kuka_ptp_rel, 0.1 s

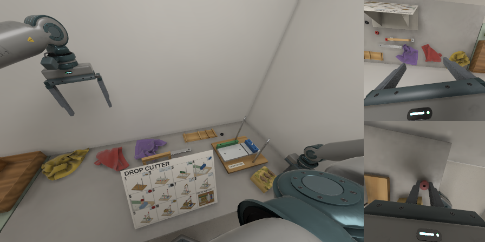R joints 57 109 -117 99 94 -31 -93, 136 -733 851, 0 0 -100, -98 20 0, 29. L joints 106 20 -87 74 -77 102 -124, 683 99 1285, 0 0 -100, 0 100 0, 128. Torso joints 835. Base. Camera 130 -43 1570, 68 -35 -64, -46 -89 0

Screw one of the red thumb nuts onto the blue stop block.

R: PTP_REL {A1 -0.14, A2 0.92, A3 3.40, A4 0.90, A5 0.07, A6 -3.28, A7 -2.93}
R: GRIP(16.4)
L: PTP_REL {A1 -0.01, A2 -0.05, A3 -0.01, A4 -0.09, A5 -0.01, A6 0.00, A7 -0.04}
